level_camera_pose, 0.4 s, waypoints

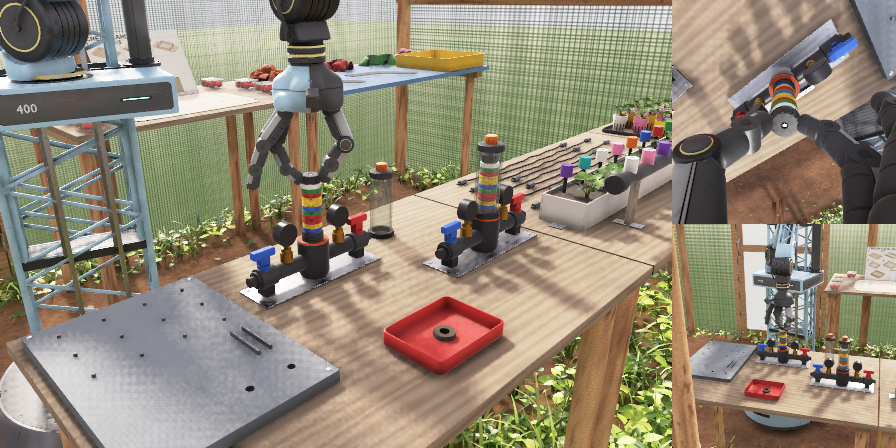R -48 281 937, 0 100 0, -100 0 -6, 22, tips 0 -23 175, 30 94 176, 0 22 178, -30 95 176. Camera 459, -1 37 93, 100 2 0
R488570484500600500400500494022t500500500i500500500m500500500r500500500

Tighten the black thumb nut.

R488570484499600500416499555007t500509496m500484494
